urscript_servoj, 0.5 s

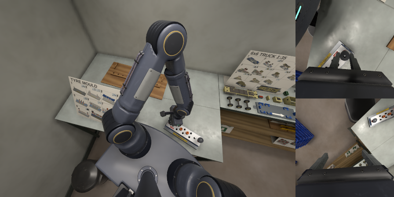R joints -16 -3 -39 97 -21 77 -4, 331 -431 1157, 1 0 -100, 29 96 0, 110. L joints -26 52 7 124 -52 32 30, 292 40 869, -6 8 -99, 80 60 0, 31. Torso joints 581. Base. Head 35 61. Camera 26 35 1576, 39 27 -88, 57 -82 0
servoj([-0.2749, -0.0525, -0.6887, 1.6922, -0.3598, 1.3496, -0.0634]) # right
rq_move(0) # right
servoj([-0.4503, 0.9004, 0.1280, 2.1683, -0.9152, 0.5623, 0.5195]) # left
rq_move(183) # left
set_torso([0.581])
set_base([0.000, 0.000, 0.0000])
set_head([0.6032, 1.0729])

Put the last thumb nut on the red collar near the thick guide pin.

servoj([-0.4494, 0.9070, 0.1242, 2.1659, -0.9180, 0.5578, 0.5193]) # left
rq_move(148) # left
set_base([0.000, 0.000, -0.0001])
set_head([0.6006, 1.0711])
